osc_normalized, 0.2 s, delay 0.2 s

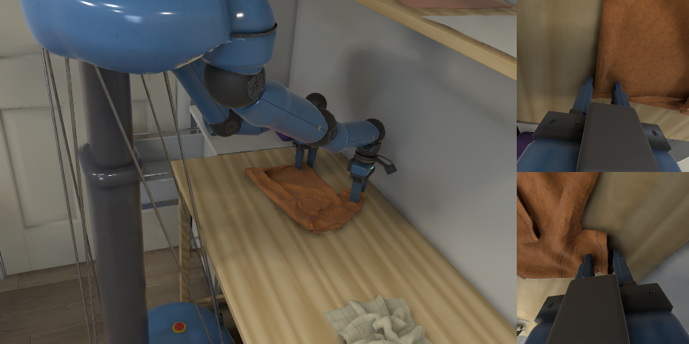R 629 3 794, -4 -3 -100, 84 54 -6, 36. L 566 227 793, -5 0 -100, -100 1 5, 36. Base. Camera -290 -1008 1665, 41 75 -52, 89 -44 7

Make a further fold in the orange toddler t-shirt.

[-0.012, -0.009, 0.001, 0.000, 0.000, 0.000, 0.50, -0.015, 0.003, -0.002, 0.001, -0.006, -0.002, 0.53, 0.000, 0.000, 0.000]
